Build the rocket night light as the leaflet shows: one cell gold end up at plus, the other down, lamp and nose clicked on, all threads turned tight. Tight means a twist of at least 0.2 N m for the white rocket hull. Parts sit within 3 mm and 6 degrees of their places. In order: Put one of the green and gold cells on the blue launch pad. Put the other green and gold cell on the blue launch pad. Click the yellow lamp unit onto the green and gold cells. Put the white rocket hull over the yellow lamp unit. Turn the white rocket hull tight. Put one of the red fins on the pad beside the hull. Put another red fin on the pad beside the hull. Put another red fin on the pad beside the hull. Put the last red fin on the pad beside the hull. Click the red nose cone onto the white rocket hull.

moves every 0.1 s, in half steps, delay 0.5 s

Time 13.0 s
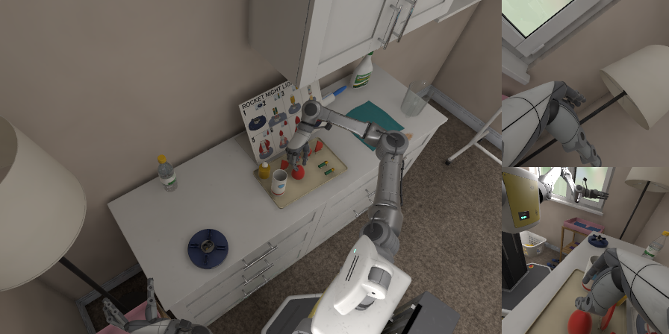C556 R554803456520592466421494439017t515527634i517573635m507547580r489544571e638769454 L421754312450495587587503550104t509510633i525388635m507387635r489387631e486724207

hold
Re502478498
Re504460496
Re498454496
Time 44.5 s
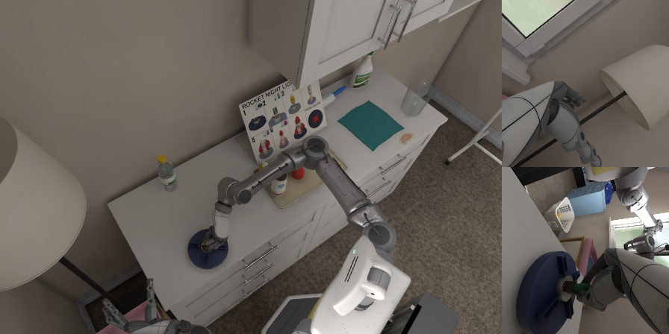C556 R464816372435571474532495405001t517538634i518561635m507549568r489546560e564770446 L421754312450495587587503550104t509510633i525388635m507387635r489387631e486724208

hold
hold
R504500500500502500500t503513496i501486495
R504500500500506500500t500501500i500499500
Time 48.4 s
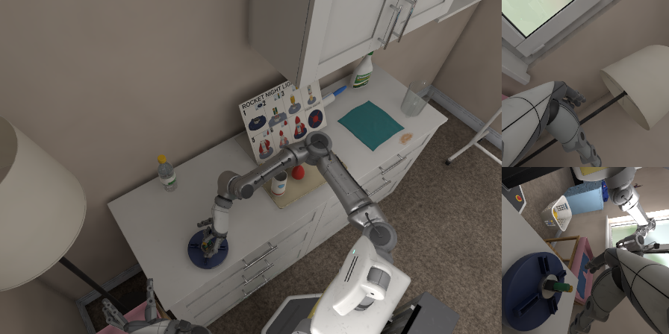C556 R464804372434571476529495404104t509490633i526612635m507612635r489544571e565763446 L421754312450495587587503550104t509510633i525388635m507387635r489387631e486724208

R572460591501546472500t501505500i500490500m500495500e591430507
R567470600499548472500t501504500i500496500m500495500e589444503
R562480608495548472500t500499500i500501500m500499500e581460502
R558492613493548473500t500506500i500498500m500496500r500500499e568474501
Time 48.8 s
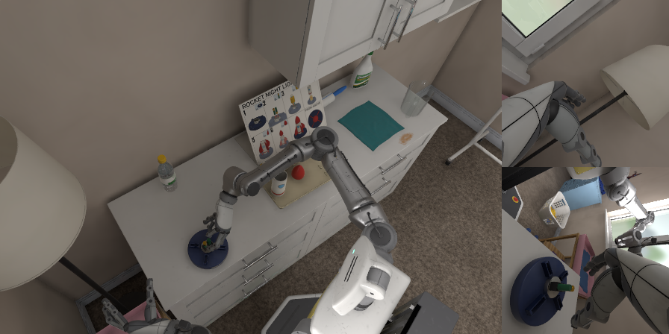C556 R469801378437576485517495402084t511502634i525603636m507602635r489544571e572756449 L420754312450495587587503550104t509510633i525388635m507387635r489387631e486724208

R554500617491550471500t500501500i500499500m500499500r501500500e561486502
R551506619489550471500t500504500i500498500m500497500r501500500e550494501
R551508619485550469500t500498500i500499500m500501500r500500501e540498500
R551510619481550468500e530504501
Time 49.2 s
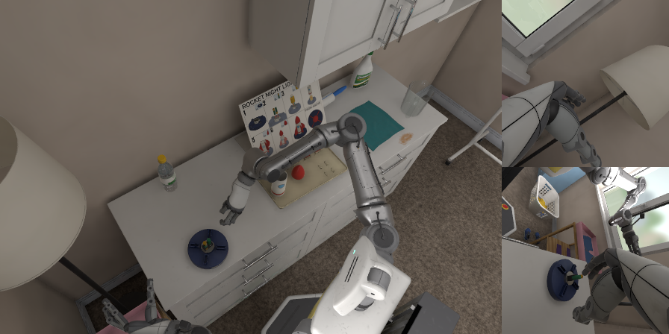C556 R485794398451587504483495402065t512510634i525592636m507592635r489544571e593740450 L421754312450495587587503550104t509510633i525388635m507387635r489387631e487724208

R549510620477550468500m500501500e518506502
R546510618471550469500e509512505
R544514612467548471500e499516506
R543524602465546475500
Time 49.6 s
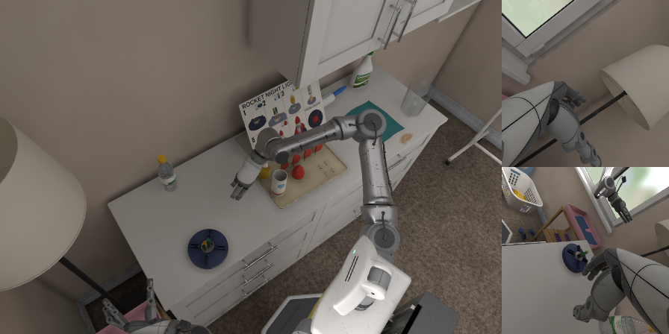C556 R497794423473596511448495415061t512513634i525591636m507589635r490544571e607736451 L421754312450495587587503550104t509510633i525388635m507387635r489387631e486724208

R543534588468542479500
R535534563476530484500
R524528538485518492500
R512516515494510497500
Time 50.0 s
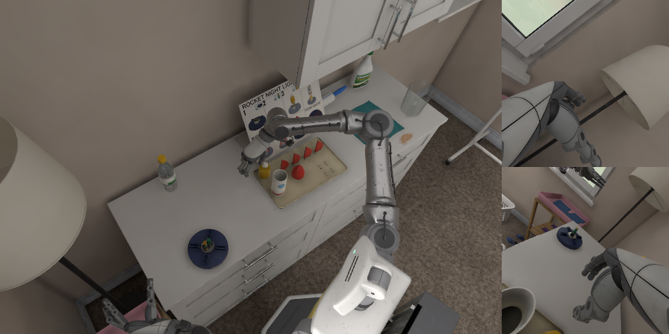C556 R508796448497600498420497440062t512512634i525590636m507590635r489544572e613738451 L421754312450495587587503550104t509510633i525388635m507387635r489387631e486724208

hold
hold
hold
R502498500
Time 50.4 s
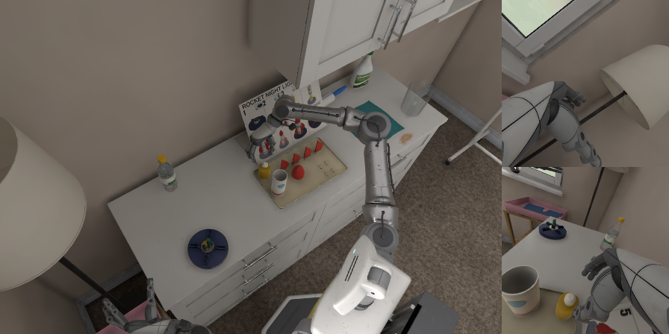C556 R518803467508596472405499468062t512512634i525590636m507590635r489544572e614744453 L421754313450495587587503550104t509510633i525388635m507387635r489387631e486724208

hold
R502504498
R501514494
R503526488
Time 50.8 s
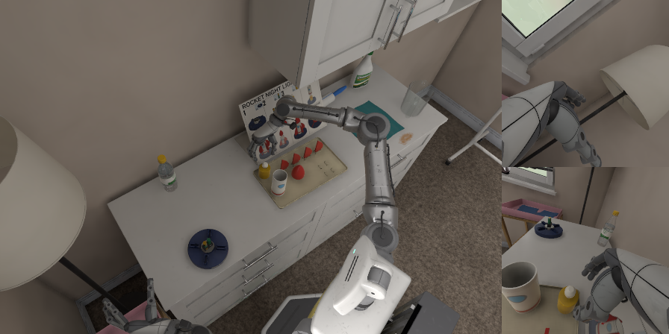C556 R518804468508595470404499471062t512512634i525590636m507590635r489544572e614744454 L421754312450495587587503550104t509510633i525388635m507387635r489387631e486724208

R505538485500498500500e496508502
R506544483
R506546483500500500500
R507542485
R505534487
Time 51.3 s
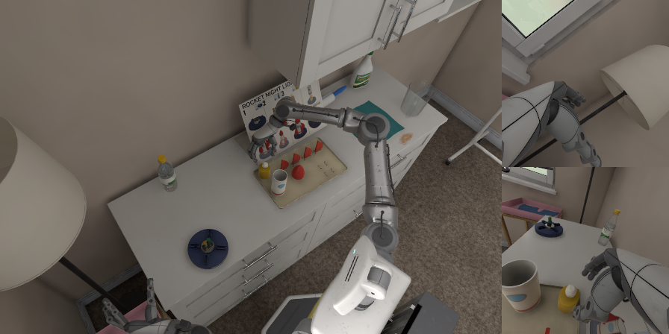C556 R518807467509595470404500471062t512512634i525590636m507590635r489544572e614745454 L421754312450495587587503550104t509510633i525388635m507387635r489387631e486724208

R505524489500500500500t501503500i500497500m500496500
R503514494t501505500i500496500m500495500
R502506496i500495500m500495500
R502502498t501504500i500495500m500495500
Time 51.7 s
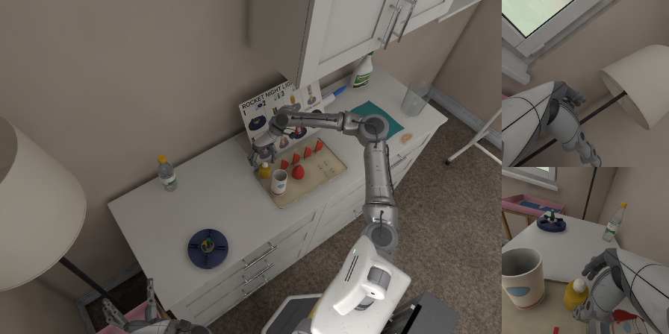C556 R519816464509595470404500471062t512512634i525590636m507590635r489544572e615747454 L421754312450495587587503550104t509510633i525388635m507387635r489387631e486724208

Rt501504500i500495500m500495500
Rt501504500i500495500m500495500
Rt501504500i500495500m500495500
Rt500499500i500494500m500498500
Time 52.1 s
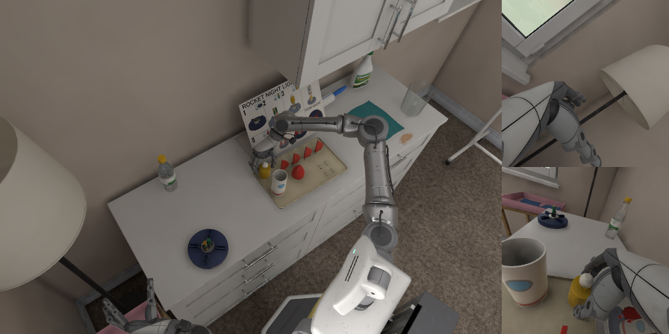C556 R520821462509595470404500471055t513515634i525587636m507586635r489544572e615749455 L421754312450495587587503550104t509510633i525388635m507387635r489387631e486724208

Rt500506499i500497499m500497499r500500499
Rt502520496i499492498m500492497r500500497
R502494498t503534491i499487497m499486495
R502488498t503536489i498483496m499484494r500500497
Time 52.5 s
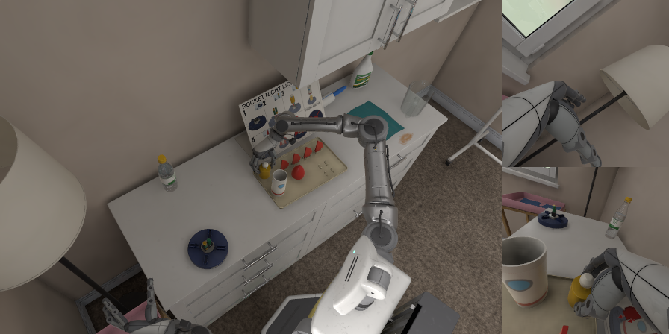C556 R520822462509595470404500471045t513519634i525581636m507580636r489544572e615750455 L421754312450495587587503550104t509510633i525388635m507387635r489387631e486724208

R502478500t503536489i498481495m499482494r500500497
R502470500t503535489r500500497
R500468500t503535489r500500497e496486496
R500474498t503535489r500501497e494486497
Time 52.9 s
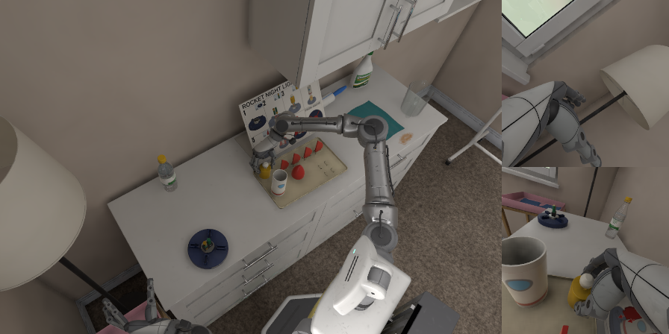C556 R520821462509595470404500471042t514521634i526579635m507579635r489544569e615749455 L421754312450495587587503550104t509510633i525388635m507387635r489387631e486724208

R502482498t503535489r500501497
Rt503535489r500501497
Rt503535489r500501497
Rt503535489
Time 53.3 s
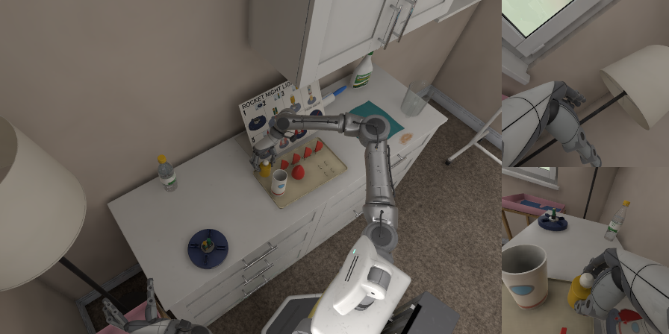C556 R520817462509595470404500471041t514521634i526579635m506578635r489544566e616748454 L421754312450495587587503550104t509510633i525388635m507387635r489387631e486724208

Rt503535489r500501498
Rt503535489r500501499
Rt503535489
R500498496t503535489
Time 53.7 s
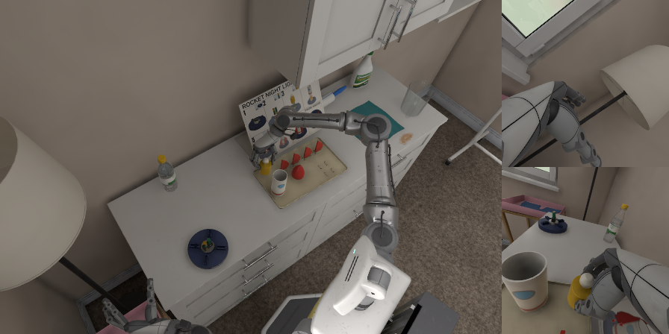C556 R520814462509595470404500471041t514521634i526579635m506578635r489545561e616746454 L421754312450495587587503550104t509510633i525388635m507387635r489387631e486724208

Rt503535489
Rt502535489
Rt502535489
Rt502535489
R500498498t502535489
R495488490502504500500t502535489
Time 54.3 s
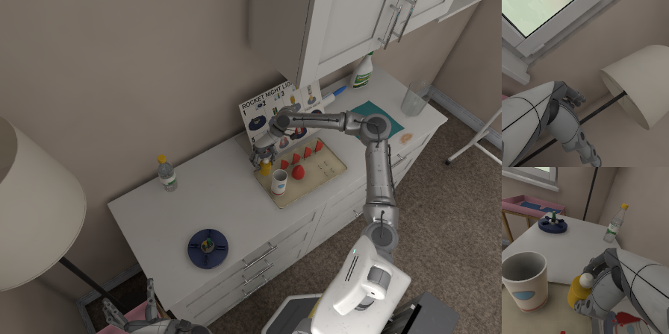C556 R520814462509595470404500471041t514521634i526579635m506578635r489546560e616746454 L421754312450495587587503550104t509510633i525388635m507387635r489387631e486724208

R486474477504508502500t502535489
R467460453508516503500t502535489
R447452431513524505500t502535489e494448483
R431454413517530506500t502535489e479432476
R421462402519532506500t502535489e458418468
R421466394515534505500t502535489e437408456
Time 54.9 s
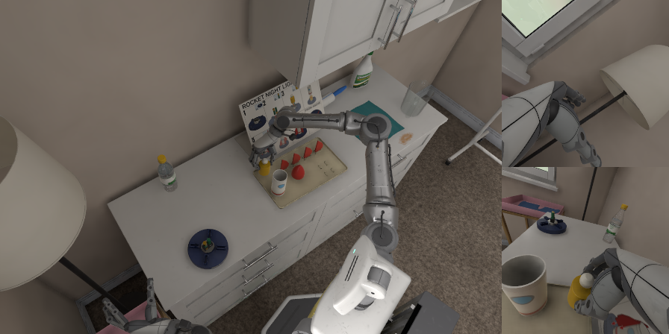C556 R519813461509595471404500473041t514521634i526579635m506578635r489546560e616745454 L421754313450495587587503550104t509510633i525388635m507387635r489387631e486724208

R424466389508534503500t502535489
R430468385502534502500t502535489
R433470382498536502500t502535489m500483495
R438474384494538503500t502535489
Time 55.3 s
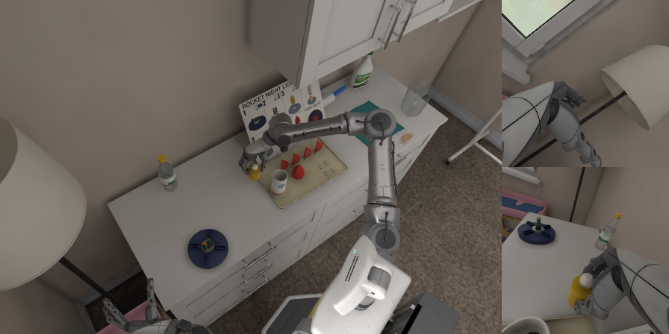C556 R506804446502598480400500491041t514521634i526579635m506578635r489546560e615735450 L421754312450495587587503550104t509510633i525388635m507387635r489387631e486724208

R440476384492538503500t502535489
R442480383490540505500t502535489m500483494e412488463
R446480383488542505500t501535489e409486453
R450486383489542507500t501535489e406488445
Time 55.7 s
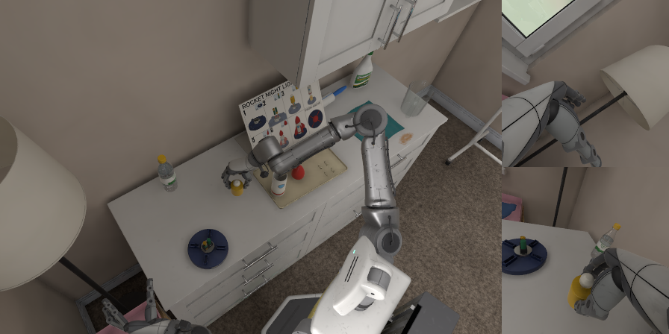C556 R489798423497599485401499516041t514521634i526579635m506578635r489546560e600717440 L421754312450495587587503550104t509510633i525388635m507387635r489387631e486724208

R454498390489540507500t501535489e407494439
R465516413491532507500t501535489e418504446
R476526440494522505500t501535489
R489524469t501535489
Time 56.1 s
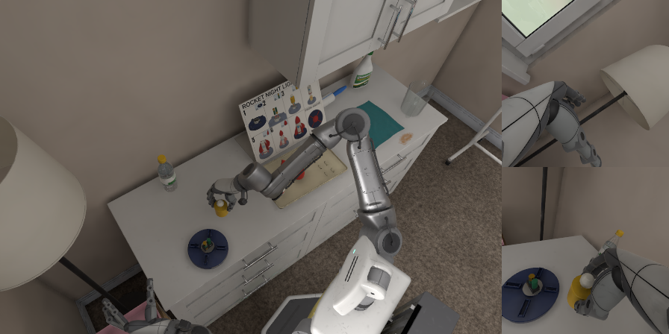C556 R476793398490598481410500544041t514521634i526579635m507578635r489546560e583711432 L421754312450495587587503550104t509510633i525388635m507387635r489387631e486724208

R497516488498504502500t501535489
R502508498t501535489
Rt501535489
Rt501535489
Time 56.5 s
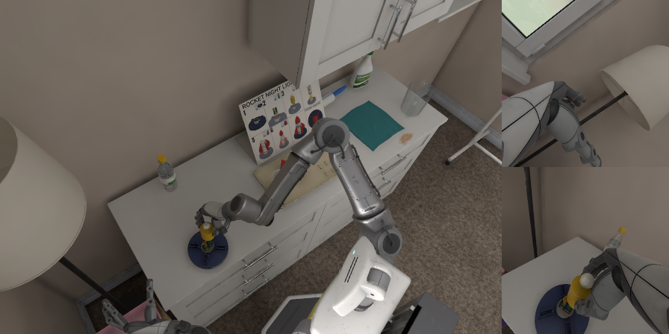C556 R466794377481596478425500566041t514521634i526579635m507578635r489546560e564710420 L420754312450495587587503550104t509510633i525388635m507387635r489387631e486724208

Rt502535489
R504498502t502535489
Rt502535489
R504498502500500498500t502535489
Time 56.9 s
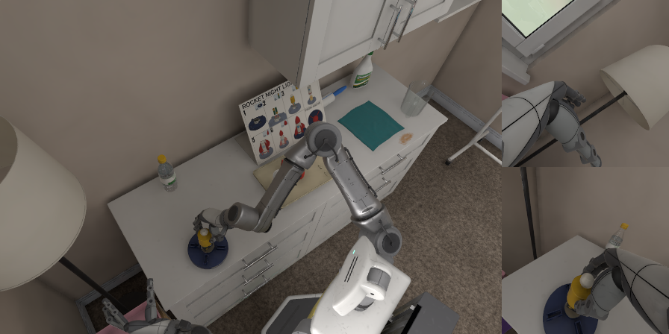C556 R465798374479595478427500568041t514521634i526579635m507578635r489546560e559712417 L421754312450495587587503550104t509510633i525388635m507387635r489387631e486724208

R504500502502500496500t502535489
R504504502t502535489i498482496
R504508500t502535489
R504512500502500500500t502535489
R504516502t502535489
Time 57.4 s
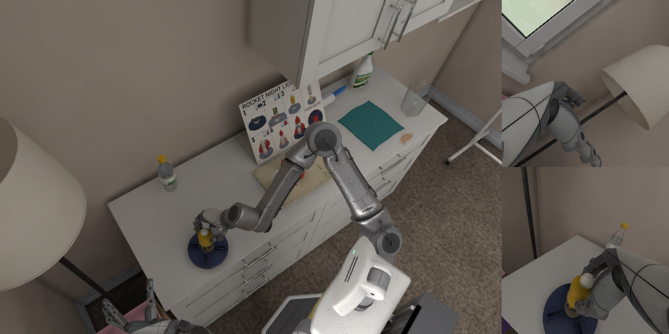C556 R465798374480595478427500568041t514521634i526579635m507578635r489546560e559712418 L421754312450495587587503550104t509510633i525388635m507387635r489387631e486724208

R504520502t502535489
R504522500t502535489
R502524500t502535489
R502524500t502535489e486516501
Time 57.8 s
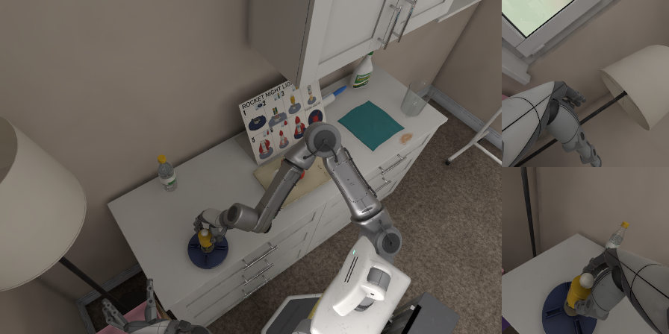C556 R465800374481596479427501568041t514521634i526579635m507578635r489546560e558712417 L421754312450495587587503550104t509510633i525388635m507387635r489387631e486724208

R502524500t502535489e488514501
R504524500t502535489e486518503
R504522500t502535489e488518505
R502516502t502535489
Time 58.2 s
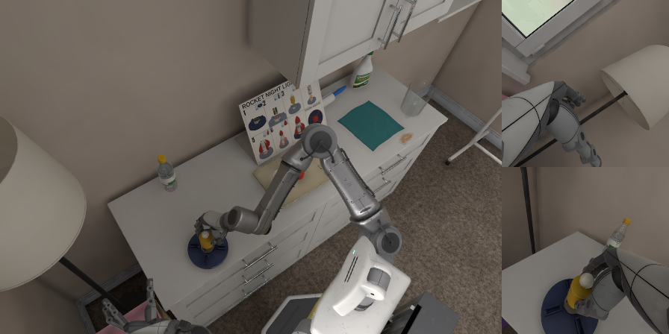C556 R465804374481596479427501568041t514521634i526579635m507578635r489546560e556715418 L421754312450495587587503550104t509510633i525388635m507387635r489387631e486724208

R502512502t502535489
R504508502t502535489
R504508500t502535489
R504508500t502535489
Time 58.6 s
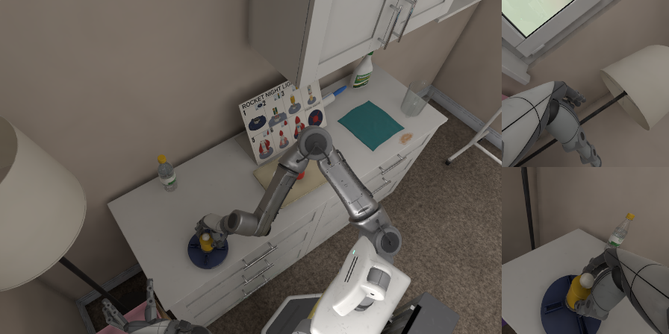C556 R465810374481596479427500568041t514521634i526579635m507578635r489546560e554718419 L421754312450495587587503550104t509510633i525388635m507387635r489387631e486724208

R504510502t502535489
R502514502t502535489i497481495
R502516502t502535489
R502518502t502535489
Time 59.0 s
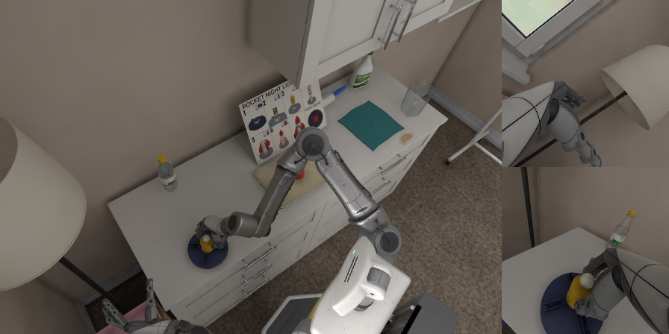C556 R465812374481596479427500568041t514521634i526579635m507578635r489546560e552721419 L421754312450495587587503550104t509510633i525388635m507387635r489387631e486724208

R504520500t502536489
Rt503536489i498482496
R504518502t503536489
Rt503535489
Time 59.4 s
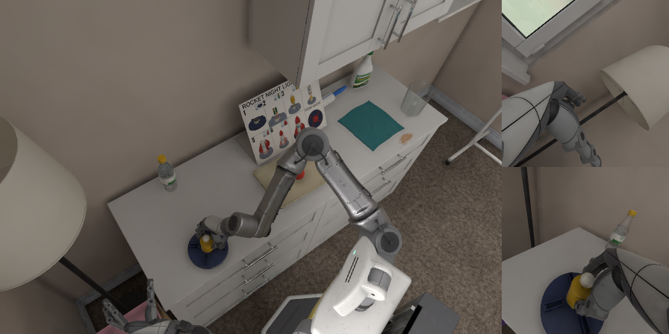C556 R465813374481596479427500568041t514521634i526579635m508578635r489546560e552722420 L421754312450495587587503550104t509510633i525388635m507387635r489387631e486724208

Rt503535489
Rt503536490
Rt503536490
R504514500t503536490
R504508500t503536489
R504502500t503536489
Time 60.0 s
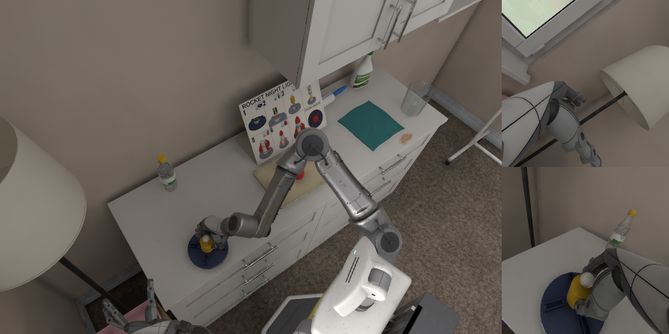C556 R465813374481596479427500568041t514521634i527579635m508578635r489546560e552722420 L421754312450495587587503550104t509510633i525388635m507387635r489387631e486724208

R504498500t503536489
R504496500t501519496i498491498m499491497
R504496500500504500500t500500501i500499500m500499500
Rt500499500i500501500m500501500
hold
Rt500500499i500501500
Rm500500499
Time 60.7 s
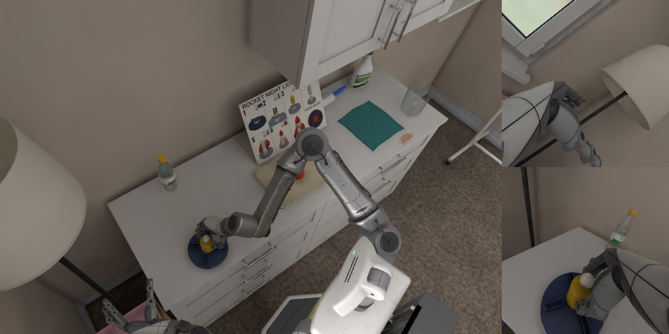C556 R465813374481596479427500568041t514521634i527579635m508578635r489546560e552722420 L420754312450495587587503550104t509510633i525388635m507387635r489387631e486724208

Rt499496500i500504500m500504500
Rt499493500i499509500m500509500r500498505
Ri499509500m499509500r500497507
Rt499497500i499504500m499505500r500497507
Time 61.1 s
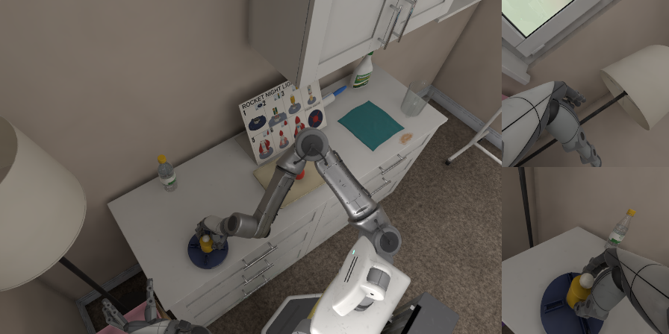C556 R465813374481596480428501569046t513519634i527581635m508580635r489546560e552721420 L421754312450495587587503550104t509510633i525388635m507387635r489387631e487724208

Rr500499506
Rr500500504
hold
R504498502r500500502
Rr500500501
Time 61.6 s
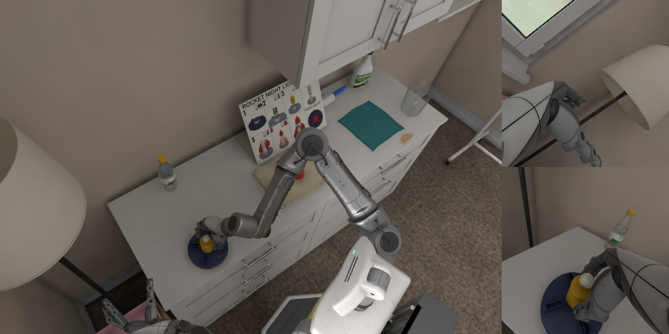C556 R465813374481596480428501569061t512512634i526590635m507589635r489544566e552721419 L421754312450495587587503550104t509510633i525388635m507387635r489387631e486724208

hold
hold
R504490502t499497500i500504500m500503500e501490494
R504480504t499496500i500505500m500505500
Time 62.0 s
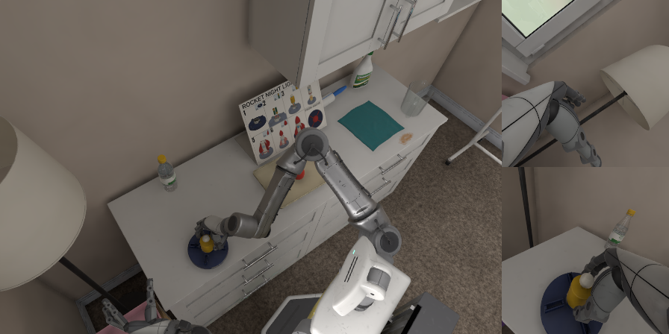C556 R465813374481596480428501569061t512512634i526589635m507589635r489543570e552721419 L421754312450495587587503550104t509510633i525388635m507387635r489387631e486724208

R506464503
R507452505
R509444507
R513442511500498500500e534462494
